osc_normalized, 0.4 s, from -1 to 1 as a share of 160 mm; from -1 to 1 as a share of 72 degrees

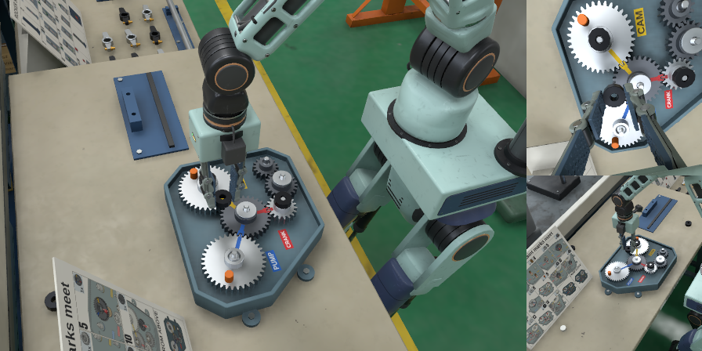R 434 14 127, 0 -1 -100, -100 -5 0, 31. Base. Camera 605 551 828, -27 -60 -75, -94 34 7

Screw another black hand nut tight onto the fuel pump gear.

[0.050, 0.475, -0.034, -0.001, -0.002, 0.102, 0.74, 0.000, 0.000, 0.000]
